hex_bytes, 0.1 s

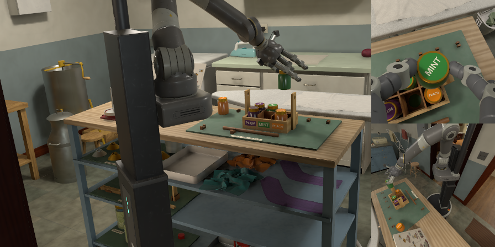R 397 370 1780, 58 71 40, 57 -1 -82, 40, tips 0 -33 175, 30 95 176, 0 31 178, -30 95 177. Base. Camera 645, -2 31 95, 100 8 0

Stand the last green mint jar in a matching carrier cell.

7B87C27CB7688018A4D61800800800800800800800800800800800800800800800
